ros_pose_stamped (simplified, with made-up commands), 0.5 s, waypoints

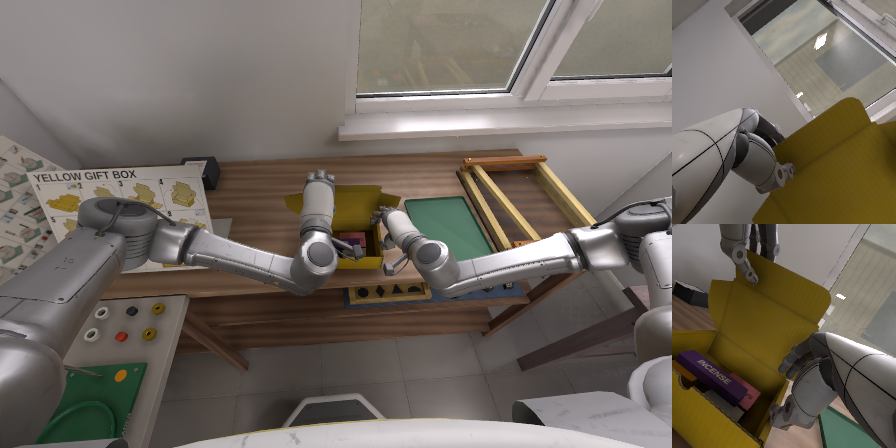R 575 -160 99, 44 20 -87, 88 12 47, 48, tips 14 19 132, 25 83 136, 6 83 136, -11 84 131. L 616 -19 231, 80 -6 -60, -59 4 -80, 11, tips 17 -41 132, 27 -68 136, 7 -68 136, -12 -68 133. Base. Camera 130 -7 702, 62 -5 -78, -8 -100 0
right_pose: {position: {x: 0.5748, y: -0.1605, z: 0.0994}, orientation: {x: 0.624, y: 0.740, z: 0.227, w: 0.105}}
right_gripper: {position: 0.0483}
right_thumb: {thumb_x: 0.0135, thumb_y: 0.0187, thumb_z: 0.1324}
right_index: {index_x: 0.0246, index_y: 0.0832, index_z: 0.1357}
right_middle: {middle_x: 0.0064, middle_y: 0.0834, middle_z: 0.1356}
right_ring: {ring_x: -0.0113, ring_y: 0.0838, ring_z: 0.1314}
left_pose: {position: {x: 0.6157, y: -0.0187, z: 0.2305}, orientation: {x: -0.609, y: 0.654, z: -0.330, w: 0.305}}
left_gripper: {position: 0.0108}
left_thumb: {thumb_x: 0.0172, thumb_y: -0.0412, thumb_z: 0.1317}
left_index: {index_x: 0.0266, index_y: -0.0683, index_z: 0.1359}
left_middle: {middle_x: 0.0071, middle_y: -0.0680, middle_z: 0.1364}
left_ring: {ring_x: -0.0121, ring_y: -0.0683, ring_z: 0.1326}
base: {forward: 0.0000, left: 0.0000, turn_left: 0.000}

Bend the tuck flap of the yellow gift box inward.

right_pose: {position: {x: 0.5739, y: -0.1613, z: 0.0959}, orientation: {x: 0.624, y: 0.740, z: 0.228, w: 0.107}}
right_gripper: {position: 0.0589}
right_thumb: {thumb_x: 0.0116, thumb_y: 0.0087, thumb_z: 0.1318}
right_index: {index_x: 0.0246, index_y: 0.0833, index_z: 0.1357}
right_middle: {middle_x: 0.0069, middle_y: 0.0835, middle_z: 0.1355}
right_ring: {ring_x: -0.0113, ring_y: 0.0840, ring_z: 0.1314}
left_pose: {position: {x: 0.6177, y: 0.0285, z: 0.2346}, orientation: {x: -0.613, y: 0.683, z: -0.298, w: 0.263}}
left_gripper: {position: 0.0377}
left_thumb: {thumb_x: 0.0141, thumb_y: -0.0218, thumb_z: 0.1342}
left_index: {index_x: 0.0250, index_y: -0.0778, index_z: 0.1355}
left_middle: {middle_x: 0.0065, middle_y: -0.0781, middle_z: 0.1354}
left_ring: {ring_x: -0.0113, ring_y: -0.0784, ring_z: 0.1312}
base: {forward: -0.0001, left: 0.0000, turn_left: 0.000}
